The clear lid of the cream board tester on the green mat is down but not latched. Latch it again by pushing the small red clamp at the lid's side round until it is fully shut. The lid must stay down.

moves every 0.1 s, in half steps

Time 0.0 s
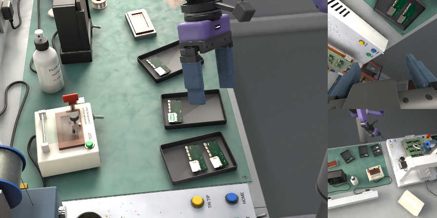C546 R517657409512585449556536574094e550556450

R500500500500500500460
R488500507502496504460
R469502518507492512460
R446504531513486519460
R424506545520478527460
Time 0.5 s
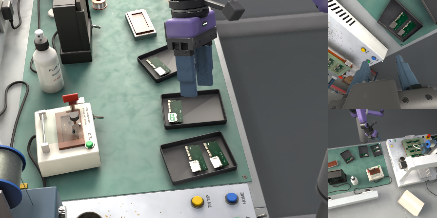C546 R508658414507590456546536581054e548556451

R413510549522474531460
R411510549522476533460
R411512547522476533480
R409514547522474533500
R409518545522474535500
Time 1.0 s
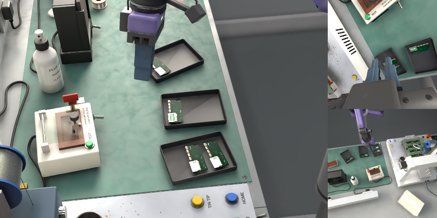C546 R483661427486596475513527595014e540561451

R408520543522476535500
R408526539522476533500
R410530537522474533500
R420532531520476531500
R431534522516480527500
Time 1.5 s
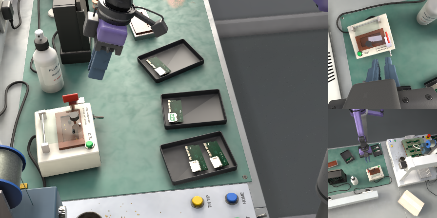C546 R461668436464592487487509599013e529569452

R447530515513484521500
R464524508511490515500
R480516503507494510500
hold
hold
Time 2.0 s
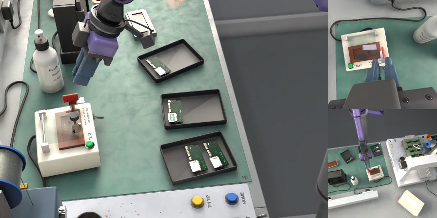C546 R452674439454588491477498597013e524574451

R500500500
hold
R494510500498502500500
R484526501
R478538499498504500500
R478544497498506500500
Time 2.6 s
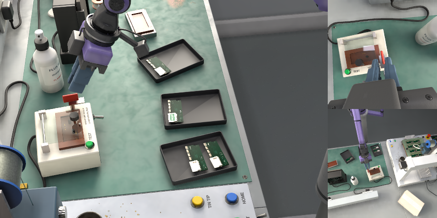C546 R448680439453588490480500598013e520579451

R480538497498504500500
R484530497498502500500
R490518497494510498500
R496506500488524497500
R500500500480538495500
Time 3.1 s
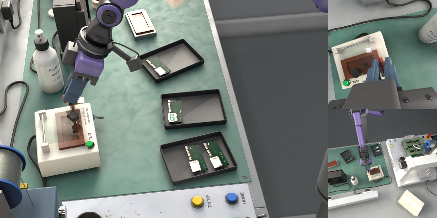C546 R445686438454588490494508600013e515585450

R500500498474548496500
R500500500472554496500
R500500500472556494497
R500500500472554494496
R500500500470554494509
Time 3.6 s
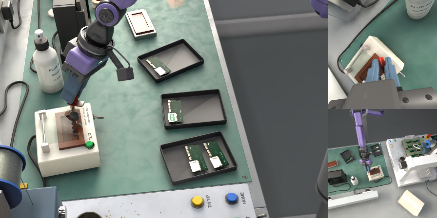C546 R445686438453588490544532584014e514584448

R500500500470556494500
R500500498472556494500
R500500498472554494500
R500500498472554496500
R500498498472552496500
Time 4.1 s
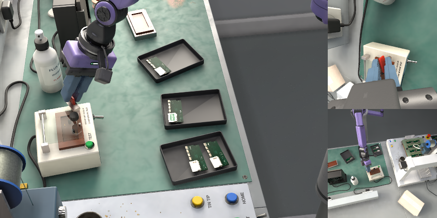C546 R445686438453588491580546539013e514583447

R500500498474550496500
R498500500478542495500
R500500500482534495500
R500500500486526497500
R500500500490520499500
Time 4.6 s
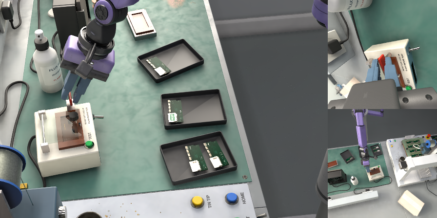C546 R445686438453588490588547501014e514583445

R500502500494512498500
hold
hold
R500502502500500500517
hold
hold
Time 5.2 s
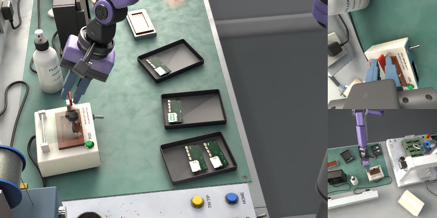C546 R445686438454588490589546497015e514583445

hold
hold
hold
R502496500
R508484502
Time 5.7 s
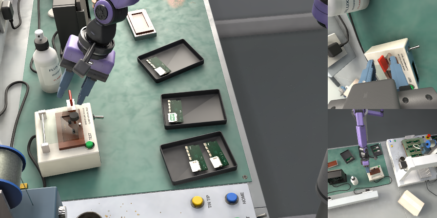C546 R445686438454588490589546497032e514583445

R518468503500500500528
R530452506
R543442510
R549440511
R551446509
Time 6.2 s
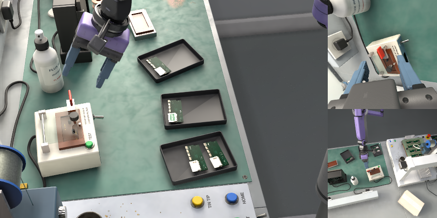C546 R454672440453588490588547497060e525570446

R543462508
R532476506
R516488505
R504498502
hold
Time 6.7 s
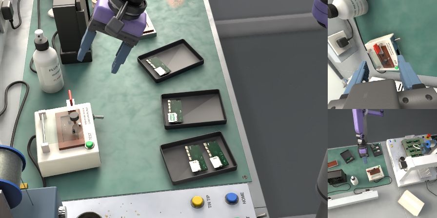C546 R462666442453588490588547497060e532564447

hold
hold
hold
hold
hold
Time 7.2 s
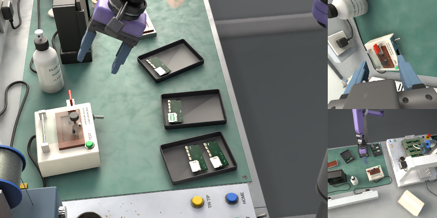C546 R462666442454588490589546497060e532564447

hold
hold
hold
hold
hold
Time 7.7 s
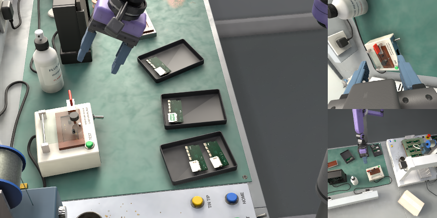C546 R461666442454588490589546497060e532564447

done
